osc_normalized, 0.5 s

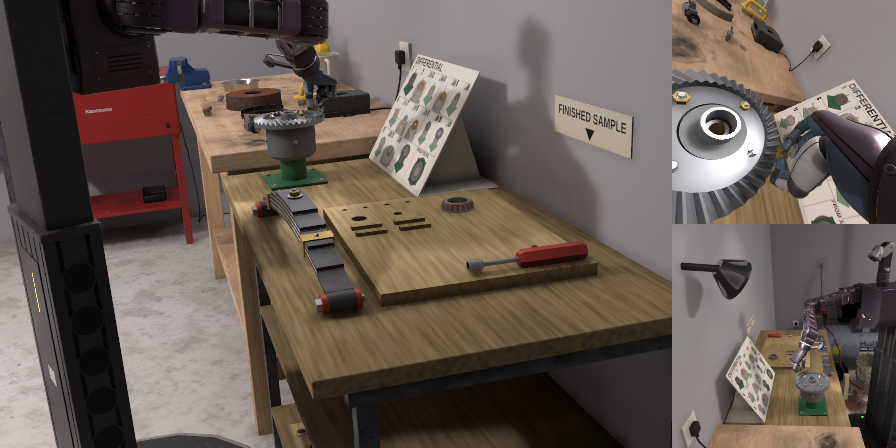R 563 111 176, 0 0 -100, 91 42 0, 3, tips 14 27 90, 15 49 91, 5 37 52, -9 35 47, -18 35 43. Base. Camera -438 -1552 514, 50 81 -31, 84 -54 -7

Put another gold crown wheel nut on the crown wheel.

[-0.106, 0.120, -0.062, 0.041, -0.063, -0.002, 1.00, 0.000, 0.000, 0.000, 0.000, 0.000, 0.000, 0.000, 0.000, 0.000, 0.000, 0.000, 0.000, 0.000, 0.000, 0.000, 0.000, 0.000, 0.000]
